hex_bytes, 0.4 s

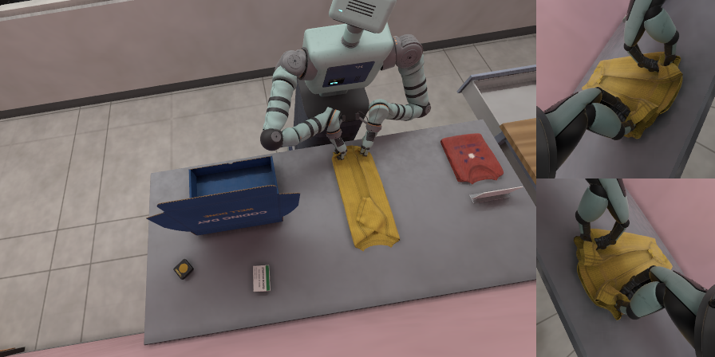R 268 1075 586, -1 100 0, 48 1 -88, 4, tips 14 33 102, 18 49 104, 4 52 104. L 382 1074 599, 0 100 -3, 22 3 98, 3, tips 14 -35 102, 18 -50 104, 4 -51 104. Base. Camera 1889, -5 92 40, 100 6 0

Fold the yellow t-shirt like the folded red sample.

8078147FF800800800FFF7FD8177F67FD7E07F47FF7DA7FE80D7EB7FC800800800FFF7FF7D97F87FC81F7FE8008127FB800800800
